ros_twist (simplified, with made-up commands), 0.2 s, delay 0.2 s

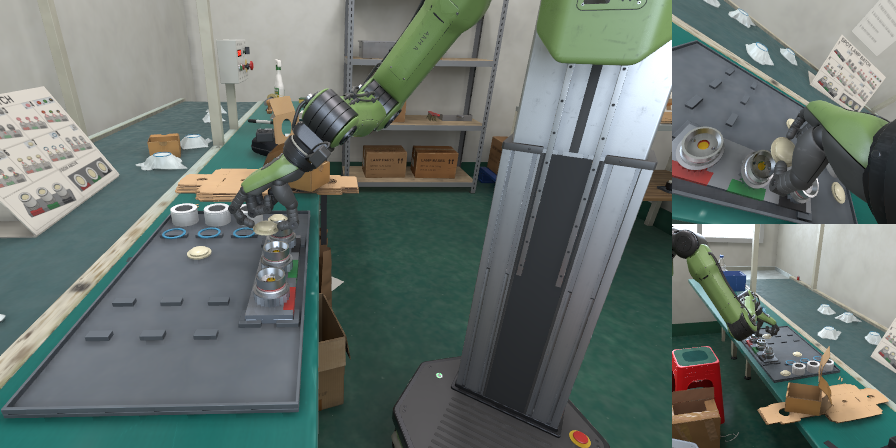R 375 -411 850, 0 -3 -100, 45 -89 3, 25, tips 16 19 107, 16 73 108, 6 45 63, -10 42 57. Base. Camera 820 23 1150, -76 -49 -43, -55 84 1

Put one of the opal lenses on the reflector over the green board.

twist: {linear: {x: 0.002, y: 0.033, z: -0.031}, angular: {x: 0.04, y: 0.00, z: 0.22}}
gripper: {position: 0.010}
thumb: {thumb_x: 0.000, thumb_y: 0.000, thumb_z: 0.000}
index: {index_x: 0.000, index_y: 0.000, index_z: 0.000}
middle: {middle_x: 0.000, middle_y: 0.000, middle_z: 0.000}
ring: {ring_x: 0.000, ring_y: 0.000, ring_z: 0.000}
cmd_vel: {linear: {x: 0.000, y: 0.000}, angular: {z: 0.00}}
